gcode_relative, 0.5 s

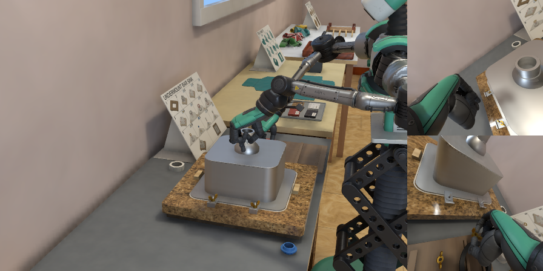R 436 -14 832, -1 0 -100, 58 81 0, 2, tips 18 34 106, 18 59 108, 6 44 68, -10 41 61, -22 40 55. L 421 414 1003, 1 0 -100, -100 -9 -1, 0, tips 22 -44 81, 17 -48 125, 6 -43 75, -10 -40 66, -22 -38 60. Base. Camera 144 1618 1513, 29 -89 -36, -95 -31 0

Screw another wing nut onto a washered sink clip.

T1 G91 G1 X55.8 Y78.7 Z17.2 A0.0 B0.0 C-18.5 S0.0
